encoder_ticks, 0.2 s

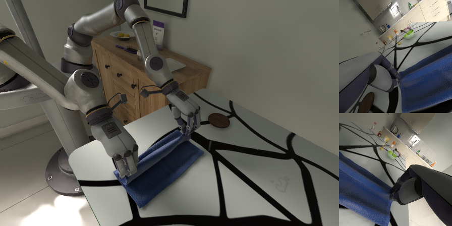R joints -17 66 76 -111 30 111, 760 -5 70, 25 -2 -97, 97 -5 25, 0, tips 16 40 138, 23 56 139, 5 56 138, -12 53 134. L joints 5 56 82 -137 18 122, 768 227 66, 25 3 -97, -96 -9 -25, 0, tips 16 -44 136, 23 -59 139, 6 -58 139, -12 -53 133. Camera 990 -129 476, -51 59 -63, 71 70 7
1857,2804,2911,780,2392,3312,0,16,40,138,23,56,139,5,56,138,-12,53,134,2109,2687,2979,494,2250,3432,0,16,-44,136,23,-59,139,6,-58,139,-12,-53,133

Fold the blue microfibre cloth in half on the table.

1859,2804,2913,771,2393,3322,0,19,67,127,22,39,132,5,49,134,-12,53,134,2110,2686,2980,483,2252,3443,0,21,-79,119,21,-36,128,5,-45,131,-12,-53,133
